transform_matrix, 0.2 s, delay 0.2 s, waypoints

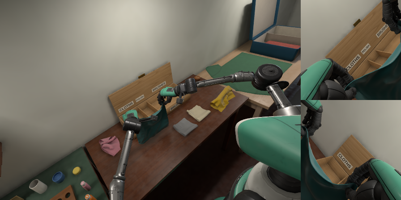R 635 -81 1068, 29 13 -95, 86 39 32, 0, tips 15 45 122, 21 57 125, 5 56 124, -12 53 122, -27 55 109. L 642 115 1060, 27 -13 -95, -87 38 -30, 0, tips 15 -46 121, 20 -56 125, 4 -55 124, -12 -52 122, -28 -54 109. Base. Camera 97 329 1692, 65 -40 -65, -62 -77 -15
right matrix: -0.413 0.862 0.292 0.635 0.911 0.393 0.127 -0.081 -0.005 0.319 -0.948 1.068; gripper: 0.000; thumb: 0.015 0.045 0.122; index: 0.021 0.057 0.125; middle: 0.005 0.056 0.124; ring: -0.012 0.053 0.122; little: -0.027 0.055 0.109
left matrix: -0.400 -0.875 0.273 0.642 -0.916 0.380 -0.127 0.115 0.007 -0.301 -0.954 1.060; gripper: 0.000; thumb: 0.015 -0.046 0.121; index: 0.020 -0.056 0.125; middle: 0.004 -0.055 0.124; ring: -0.012 -0.052 0.122; little: -0.028 -0.054 0.109
base: 0.000 0.000 0.000

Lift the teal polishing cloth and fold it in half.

right matrix: -0.416 0.862 0.289 0.635 0.909 0.396 0.128 -0.080 -0.004 0.316 -0.949 1.067; thumb: 0.017 0.057 0.116; index: 0.020 0.048 0.122; middle: 0.005 0.053 0.122; ring: -0.012 0.054 0.122; little: -0.028 0.056 0.109
left matrix: -0.398 -0.876 0.274 0.641 -0.917 0.377 -0.127 0.114 0.008 -0.302 -0.953 1.061; thumb: 0.017 -0.058 0.116; index: 0.020 -0.046 0.121; middle: 0.004 -0.052 0.123; ring: -0.012 -0.053 0.122; little: -0.028 -0.055 0.109
base: 0.000 -0.001 0.000
